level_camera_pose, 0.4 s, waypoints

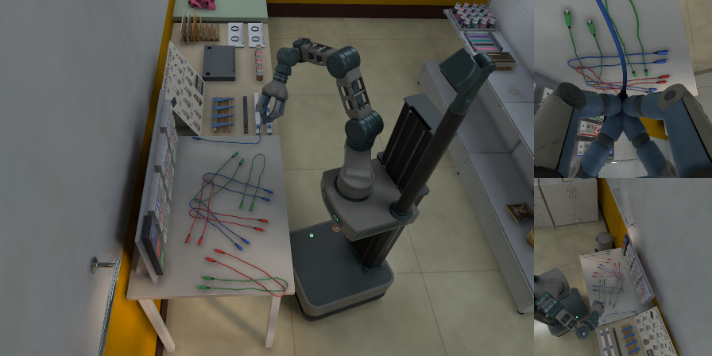R 48 1158 1201, -30 75 -60, 40 -47 -79, 5, tips 0 -16 154, 13 0 154, 0 9 151, -8 0 151. Base. Camera 2189, 3 79 61, 100 -4 0
R512789550470575440540453421005t500500500i500500500m500500500r500500500 B500500500

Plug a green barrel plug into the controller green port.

R522821532498581441568458440000t500522485i467500473m500472477r527500478
